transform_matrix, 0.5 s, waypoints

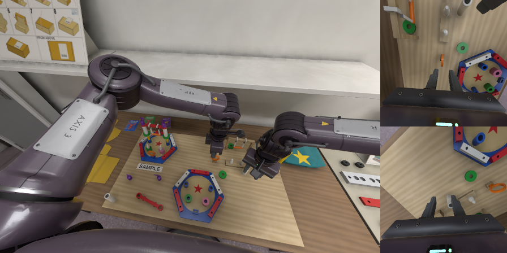R 397 -208 96, 0 1 -100, 50 87 1, 37. L 469 -46 104, 0 1 -100, -100 0 0, 26. Base. Camera 135 10 621, 68 11 -73, 16 -99 0
right matrix: -0.867 0.499 0.001 0.397 0.499 0.867 0.008 -0.208 0.003 0.007 -1.000 0.096; gripper: 0.037
left matrix: 0.001 -1.000 0.001 0.469 -1.000 -0.001 0.007 -0.046 -0.007 -0.001 -1.000 0.104; gripper: 0.026
base: 0.000 0.000 0.000

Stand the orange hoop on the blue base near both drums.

right matrix: -0.866 0.500 -0.001 0.399 0.500 0.866 0.002 -0.236 0.001 0.001 -1.000 0.100
left matrix: 0.001 -1.000 0.005 0.475 -1.000 -0.001 0.003 -0.066 -0.003 -0.005 -1.000 0.090
